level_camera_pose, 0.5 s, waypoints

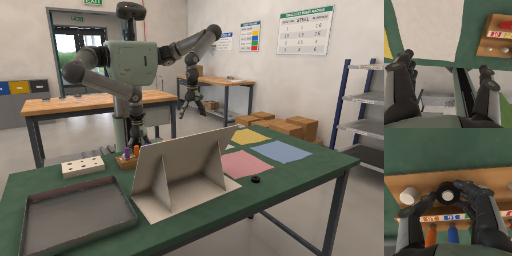R -283 502 1193, 3 100 1, 86 -3 51, 44, tips 0 -32 145, 23 20 147, 0 30 146, -23 21 146. L 1 343 1358, 0 100 0, -86 0 -50, 126, tips 0 76 145, 23 -74 147, 0 -74 147, -23 -74 147. Base. Camera 537, 0 30 95, 100 0 0
R429626548503600501586497551044t500500500i500500500m500500500r500500500 L500586590500600500414500450126t500500500i500500500m500500500r500500500 B500500500

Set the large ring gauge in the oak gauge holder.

R429627548503600501586497551037t500503500i500499500m500499500r500498500 L500586589
